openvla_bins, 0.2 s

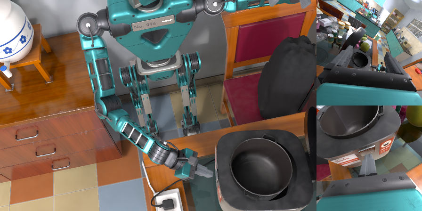R 176 240 1117, 83 41 38, -21 86 -47, 0. L 358 -284 862, 12 96 -26, -95 4 -30, 94. Camera 1244, -11 -50 -86

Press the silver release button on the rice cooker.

99 124 121 128 128 128 104 128 128 128 128 128 128 255
